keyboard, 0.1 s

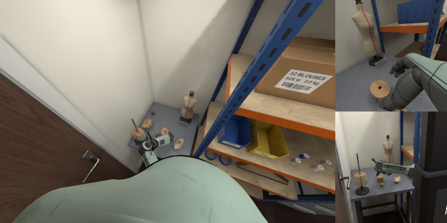R -30 866 421, -4 75 66, 100 0 6, 77, tips 19 8 149, 27 104 150, 5 104 150, -17 105 145. Base. Head 21 52. Camera 975, 0 79 61, 100 0 0

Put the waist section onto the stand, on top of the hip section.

> d2 f1 s2 e2 x1
